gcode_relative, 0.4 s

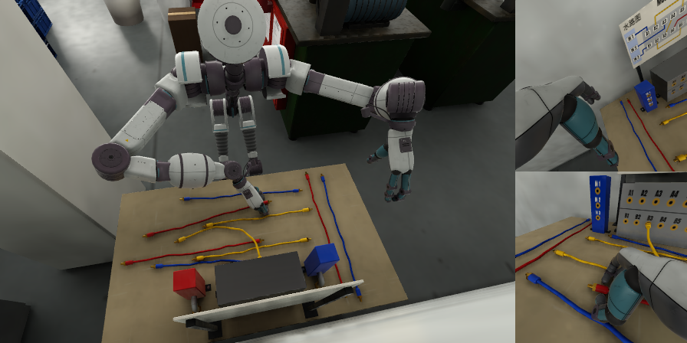R 563 65 0, -6 49 -87, 99 12 -1, 15, tips 24 32 133, 26 82 135, 9 54 92. L 736 384 416, 0 0 -100, -100 0 0, 119, tips 22 14 152, 30 -130 154, 6 -130 154. Base. Camera 1073 -98 1069, -54 13 -83, 19 98 3

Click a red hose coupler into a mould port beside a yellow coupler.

T1 G91 G1 X-0.3 Y-0.1 Z-0.9 A0.0 B0.0 C0.0 S5.9
T1 M100 (thumb) -0.1 1.0 0.1
T1 M100 (index) 0.0 -5.0 0.0
